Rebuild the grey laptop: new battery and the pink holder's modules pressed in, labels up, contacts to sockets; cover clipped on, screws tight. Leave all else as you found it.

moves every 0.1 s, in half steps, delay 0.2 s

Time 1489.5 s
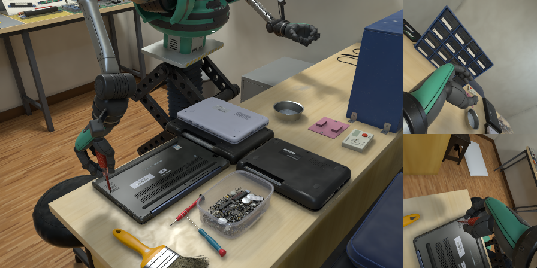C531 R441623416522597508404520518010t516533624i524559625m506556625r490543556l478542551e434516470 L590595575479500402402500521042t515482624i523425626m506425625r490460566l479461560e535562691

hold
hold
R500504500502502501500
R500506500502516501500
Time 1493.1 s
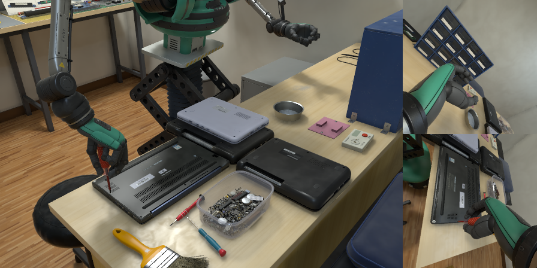C531 R442623415484597484595520522010t516533624i524559625m506556625r490543556l478542551e429514473 L590595575479500402402500521042t515482624i523425626m506425625r490460566l479461560e535562691

R500504497502576501500
R500504497500584500500
R500506497500588500500
R500506497502586501500
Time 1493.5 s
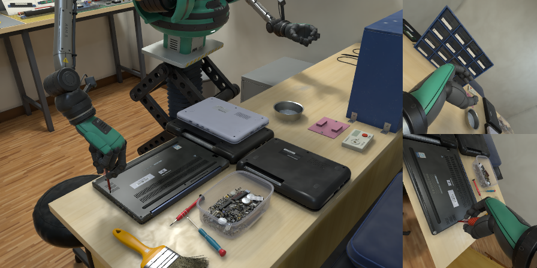C531 R442623415478597494595521476010t516533624i524559625m506556625r490543556l478542551e431510475 L590595575479500402402500521042t515482624i523425626m506425625r490460566l479461560e535562691

R498504499502574501500
R498504499500558500500
R500506500500534500500
hold
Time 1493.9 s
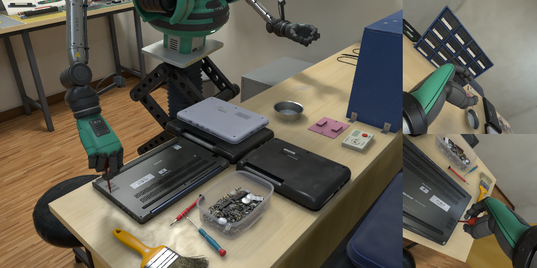C531 R442623415478597507567521429010t516533624i524559625m506556625r490543556l478542551e435505476 L590595575479500402402500521042t515482624i523425626m506425625r490460566l479461560e535562691

hold
hold
R500494500
R499484502500492500500
R502484501500456500500
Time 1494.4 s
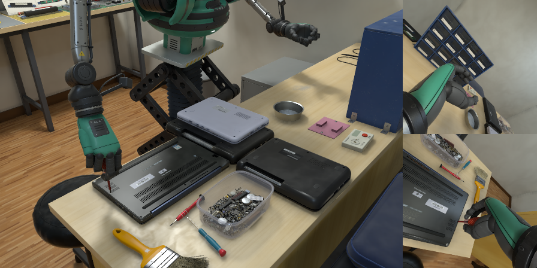C531 R442623415478597509560521423010t516533624i524559625m506556625r490543556l478542551e437503476 L590594575479500402402500521042t515482624i523425626m506425625r490460566l479461560e535562691

R502492504500414500500
R502498504498392499500
R499500504498388499500
R499500504498388499500
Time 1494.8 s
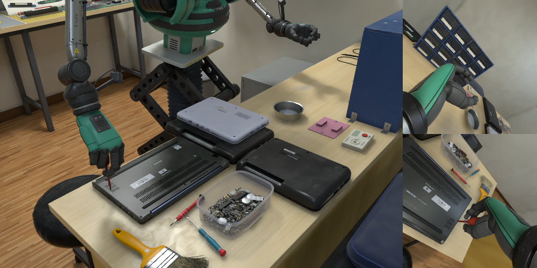C531 R442621415476597502581521445010t516533624i524559625m506556625r490543556l478542551e434504477 L590595575479500402402500521042t515482624i523425626m506425625r490460566l479461560e535562691

R499500504500390500500
R497500503500390500500
R496500502500388500500
R496500502500388500500
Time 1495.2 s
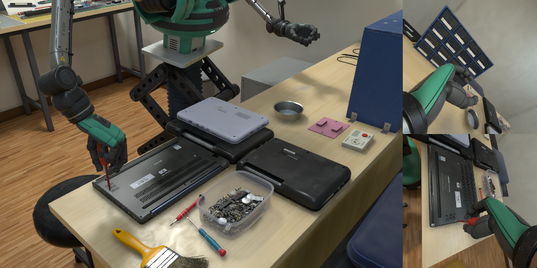C531 R443621415483597484596521521010t516533624i524559625m506556625r490543556l478542551e430512474 L590594575478500402402500522042t515482624i523425626m506425625r490460566l479461560e535562691

R496500502500390500500
R494500501500390500500
R494500501500388500500
R496500499500388500500
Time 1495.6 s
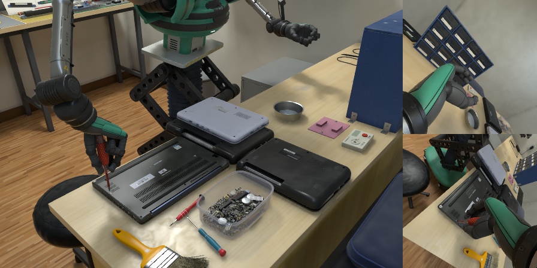C531 R442621416500597477550520584010t516533624i524559625m506556625r490543556l478542551e431519470 L590594575478500402402500521042t515482624i523425626m506425625r490460566l479461560e535562691

R497500497499390502500
R495500496499390502500
R495498496497388500500
R498498496497388500500
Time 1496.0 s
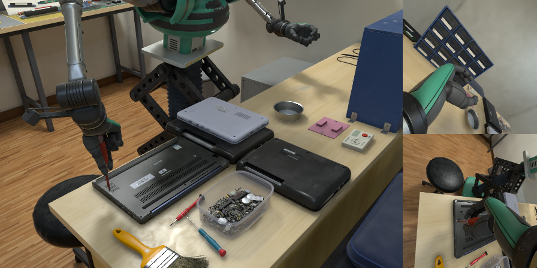C531 R442621416517597484474520594010t516533624i524559625m506556625r490543556l478542551e432522467 L590594575479500402402500521042t515482624i523425626m506425625r490460566l479461560e535562691

R500498497499390502500
R500500497499390502500
R501500496500390500500
R501500496498390499500
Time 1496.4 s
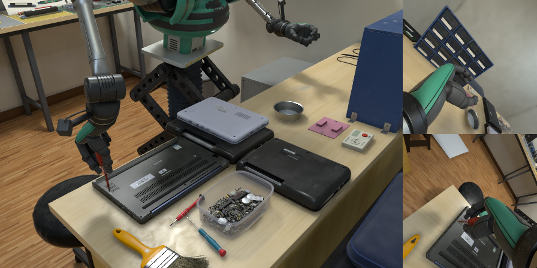C531 R441621415523597501413520545010t516533624i524559625m506556625r490543556l478542551e434518468 L590594575479500402402500521042t515482624i523425626m506425625r490460566l479461560e535562691

R503500497498390499500
R504500498497388500500
R504500498497396500500
R502500501498436499500
